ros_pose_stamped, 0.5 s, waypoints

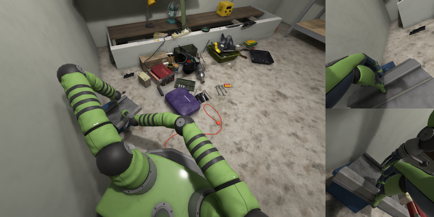R 401 533 219, 28 24 -93, 25 92 31, 27, tips 14 14 147, 22 55 143, 6 57 144. L 473 711 219, 1 6 -100, -26 -96 -6, 26, tips 16 -26 148, 26 -67 146, 8 -67 147. Camera 38 34 1128, 52 24 -82, 42 -91 0
right_pose: {position: {x: 0.4014, y: 0.5332, z: 0.2186}, orientation: {x: 0.148, y: 0.971, z: 0.143, w: 0.121}}
right_gripper: {position: 0.0271}
right_thumb: {thumb_x: 0.0137, thumb_y: 0.0138, thumb_z: 0.1473}
right_index: {index_x: 0.0221, index_y: 0.0551, index_z: 0.1431}
right_middle: {middle_x: 0.0062, middle_y: 0.0567, middle_z: 0.1435}
left_pose: {position: {x: 0.4733, y: 0.7107, z: 0.2187}, orientation: {x: -0.991, y: 0.133, z: -0.001, w: 0.030}}
left_gripper: {position: 0.0262}
left_thumb: {thumb_x: 0.0156, thumb_y: -0.0258, thumb_z: 0.1478}
left_index: {index_x: 0.0260, index_y: -0.0667, index_z: 0.1461}
left_middle: {middle_x: 0.0080, middle_y: -0.0672, middle_z: 0.1471}

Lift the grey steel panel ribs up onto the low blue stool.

right_pose: {position: {x: 0.3946, y: 0.5747, z: 0.1976}, orientation: {x: 0.188, y: 0.963, z: 0.144, w: 0.132}}
right_gripper: {position: 0.0112}
right_thumb: {thumb_x: 0.0171, thumb_y: 0.0563, thumb_z: 0.1439}
right_index: {index_x: 0.0193, index_y: 0.0349, index_z: 0.1330}
right_middle: {middle_x: 0.0057, middle_y: 0.0453, middle_z: 0.1378}
left_pose: {position: {x: 0.4739, y: 0.7340, z: 0.1916}, orientation: {x: -0.984, y: 0.174, z: -0.005, w: 0.025}}
left_gripper: {position: 0.0120}
left_thumb: {thumb_x: 0.0171, thumb_y: -0.0588, thumb_z: 0.1434}
left_index: {index_x: 0.0197, index_y: -0.0351, index_z: 0.1325}
left_middle: {middle_x: 0.0053, middle_y: -0.0446, middle_z: 0.1369}
